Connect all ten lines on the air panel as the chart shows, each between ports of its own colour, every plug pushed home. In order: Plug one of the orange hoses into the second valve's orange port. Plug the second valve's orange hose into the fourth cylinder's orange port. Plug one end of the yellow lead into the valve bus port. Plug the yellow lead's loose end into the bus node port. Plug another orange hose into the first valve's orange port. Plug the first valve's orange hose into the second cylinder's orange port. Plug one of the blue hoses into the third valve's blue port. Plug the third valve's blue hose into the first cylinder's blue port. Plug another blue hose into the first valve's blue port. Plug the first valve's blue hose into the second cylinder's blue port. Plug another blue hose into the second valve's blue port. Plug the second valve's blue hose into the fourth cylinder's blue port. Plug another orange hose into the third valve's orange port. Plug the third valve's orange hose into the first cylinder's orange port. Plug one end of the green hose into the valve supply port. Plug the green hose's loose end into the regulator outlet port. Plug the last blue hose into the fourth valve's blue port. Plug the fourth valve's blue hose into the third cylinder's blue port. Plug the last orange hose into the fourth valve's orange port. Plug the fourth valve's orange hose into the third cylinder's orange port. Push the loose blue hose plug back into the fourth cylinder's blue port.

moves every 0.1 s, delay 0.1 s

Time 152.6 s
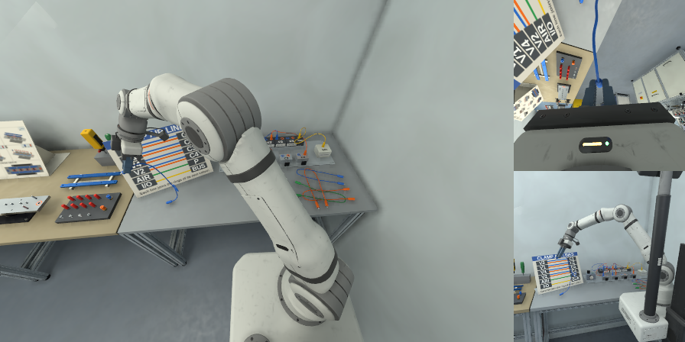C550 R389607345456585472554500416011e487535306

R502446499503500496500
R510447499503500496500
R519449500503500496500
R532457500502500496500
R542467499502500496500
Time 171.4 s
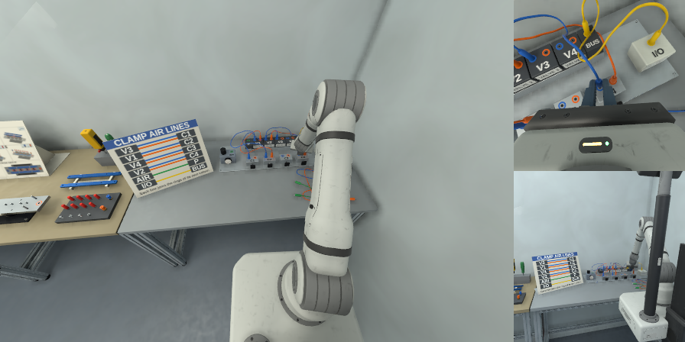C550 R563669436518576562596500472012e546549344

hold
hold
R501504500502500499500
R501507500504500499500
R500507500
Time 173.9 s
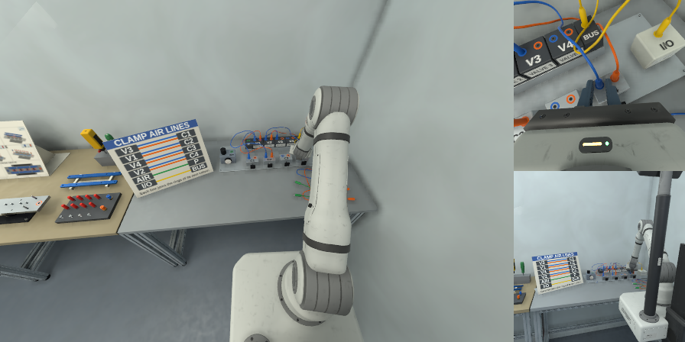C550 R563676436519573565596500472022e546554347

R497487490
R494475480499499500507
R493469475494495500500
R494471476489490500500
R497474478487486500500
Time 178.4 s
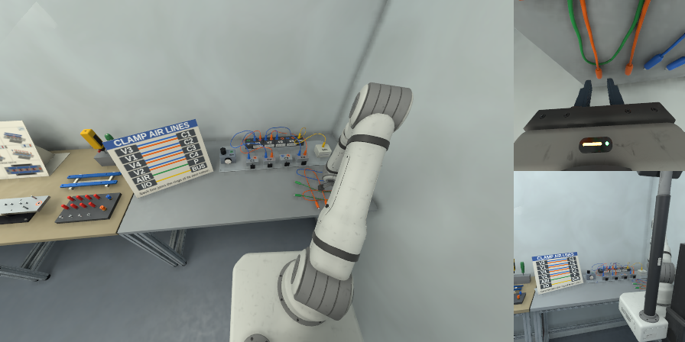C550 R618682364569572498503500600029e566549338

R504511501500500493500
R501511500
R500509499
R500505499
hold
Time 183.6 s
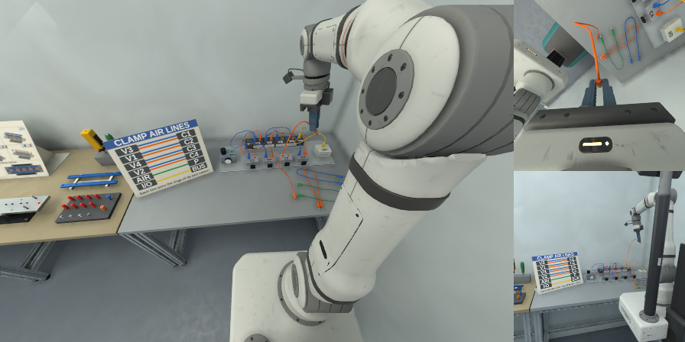C550 R547587372519597487556500583011e537515287

R495527549501504501500
R496525550501504501500
R497523547501504500500
R498514530501503500500
R499504511
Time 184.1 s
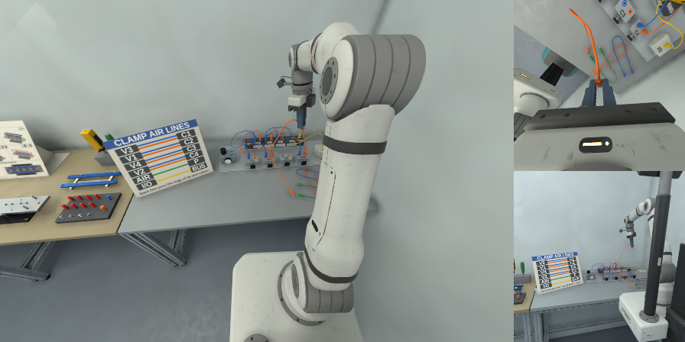C550 R544602397516598486562501578011e536524313

hold
hold
hold
hold
hold
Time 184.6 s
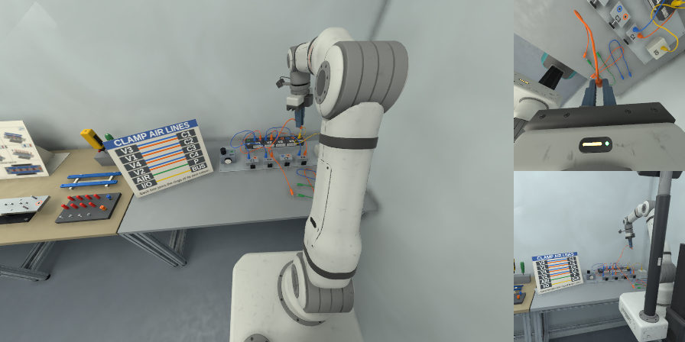C550 R544603400516598487563500578011e536526316

hold
hold
hold
hold
hold
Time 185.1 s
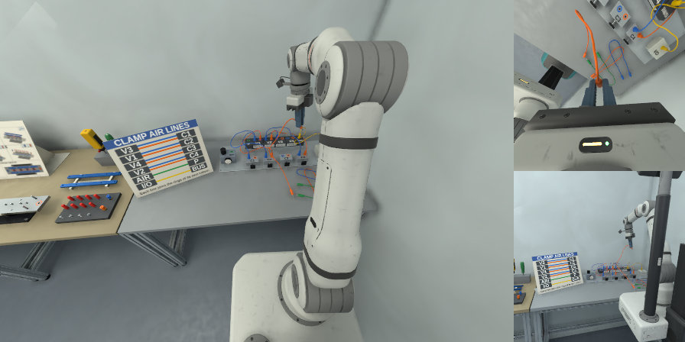C550 R544603400516598487563500578011e536526316

hold
R499511519505503505500
R498522538510506511500
R499528547511507513500
R498527547512508513500
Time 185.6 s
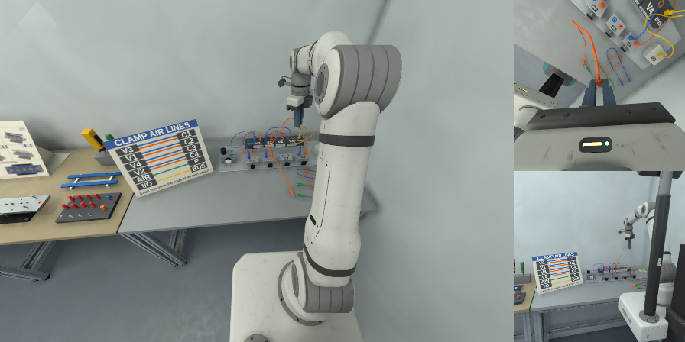C550 R543607407509599493566500575011e537528320

R497526545514508513500
R497527546514508513500
R498528546514508512500
R498528546515508511500
R497528544515508511500
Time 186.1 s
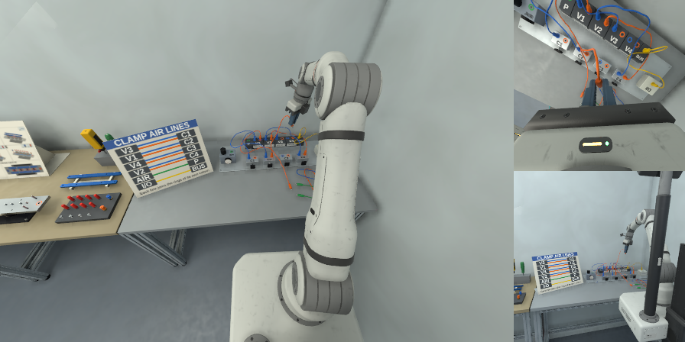C550 R542620429488599512575501566011e542538333

R497529544515508511500
R498531544516508510500
R498533542516508510500
R498534536515507509500
R499535531514507508500
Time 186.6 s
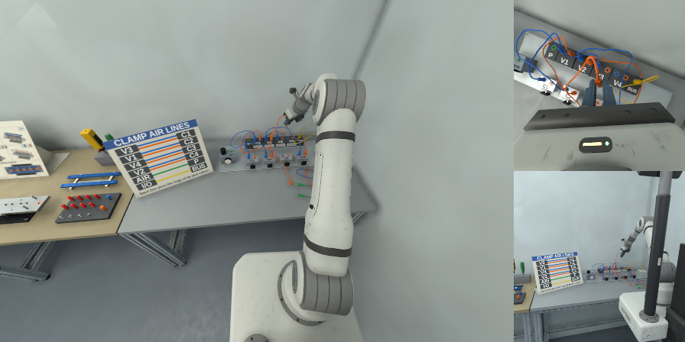C550 R540638454473586543585500553011e546550344

R500534522511506506500
R501531513507504504500
R501525508
R500520506
R500511503
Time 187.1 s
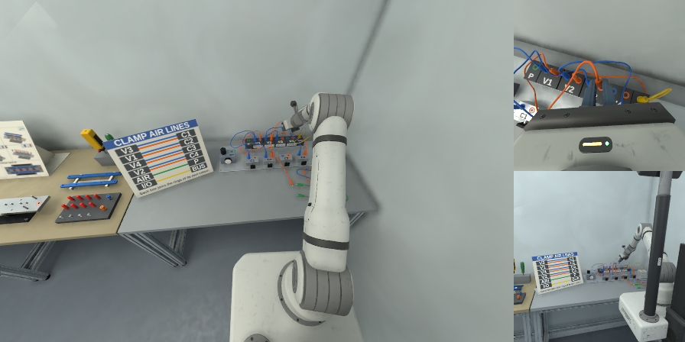C550 R540654465469576558589500546011e548561352

R500504500
hold
hold
R499511501502500500500
R498521501
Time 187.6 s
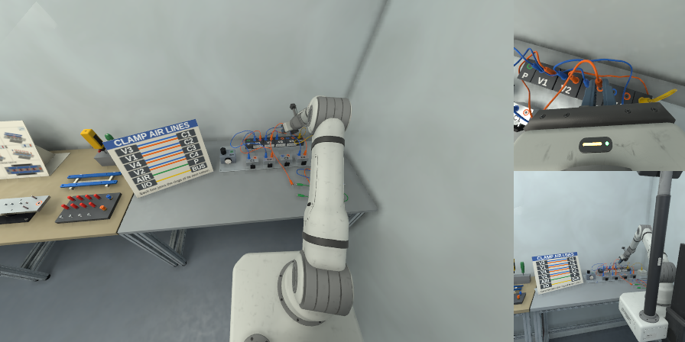C550 R540657466469575558589500546011e548563353

R498522500501500501500
R499515500
R501508499
R501505500
R500505500
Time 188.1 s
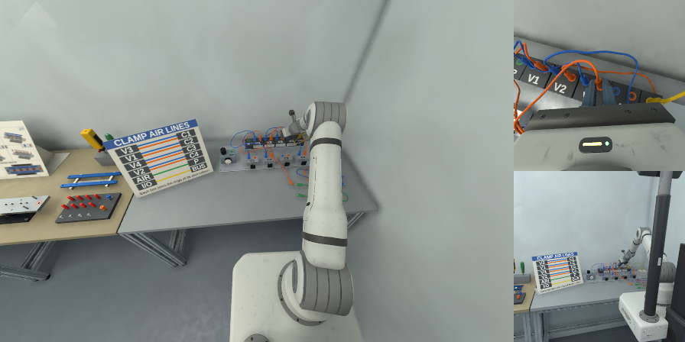C550 R539666466469574560589500546011e548568356

R499506500
R500507500
R500511500
R500513500500500500500
R500517501
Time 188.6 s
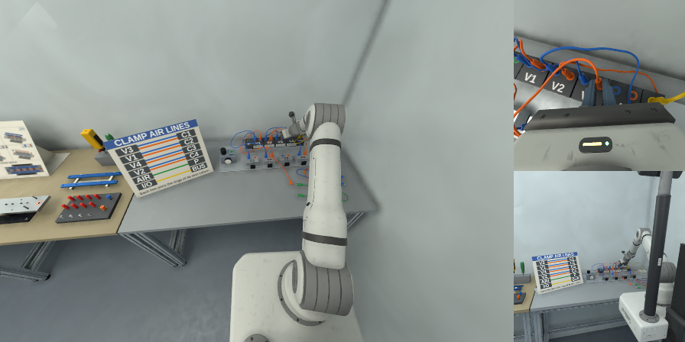C549 R540668466469574560589500546011e548569357

R500517501
hold
R500506500
R500498500
R500497500
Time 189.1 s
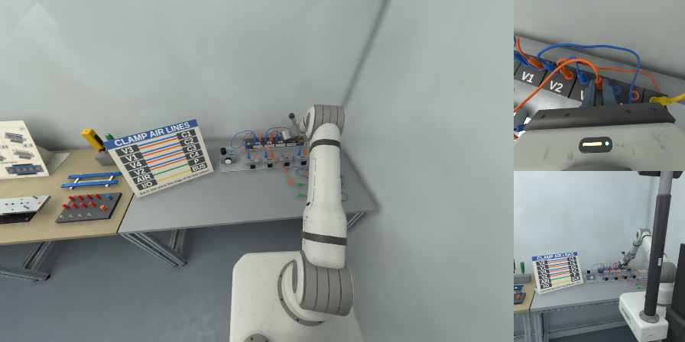C549 R540670466468573561589500546011e549570357

R500496500
hold
hold
R500498500
R500499500501500500510
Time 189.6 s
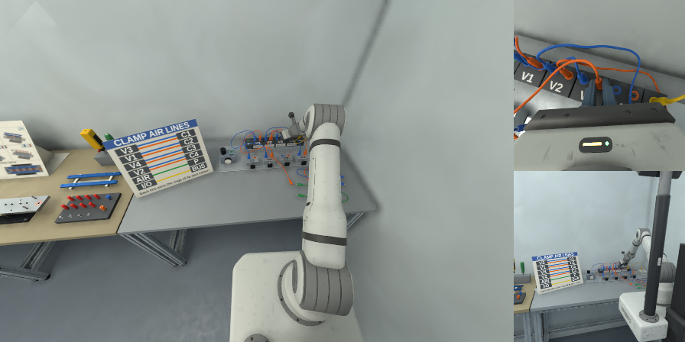C550 R539670466469574559589500546011e548570356

hold
hold
hold
R501499498
R505488490
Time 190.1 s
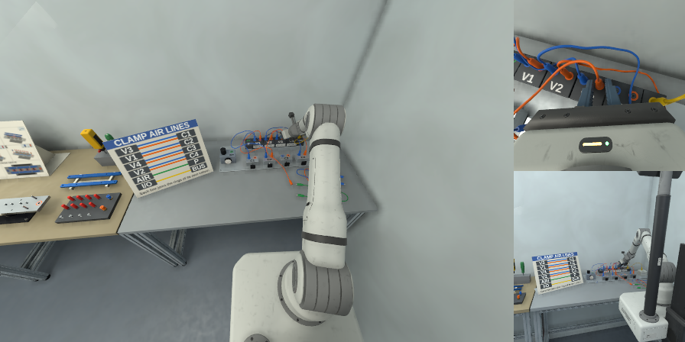C550 R539669466469574560589500546021e548570357

R509475480499500500508
R513466470496503498500
R514467463491505496500
R510476456487505494500
R507488451484505493500
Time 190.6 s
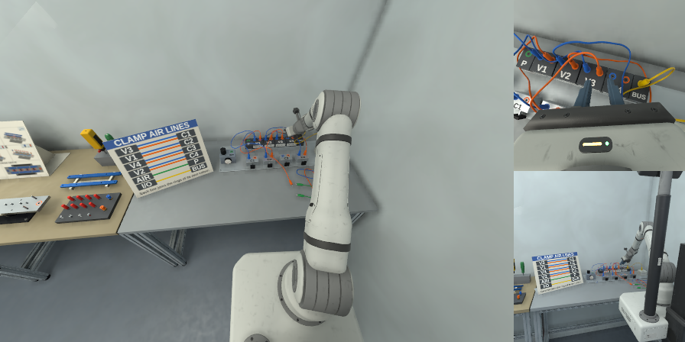C550 R544659457472577558590500544029e549555348

R503499451482505493500
R501506454482505493500
R500510458482504493500
R499512461481503493500
R498513464481503493500
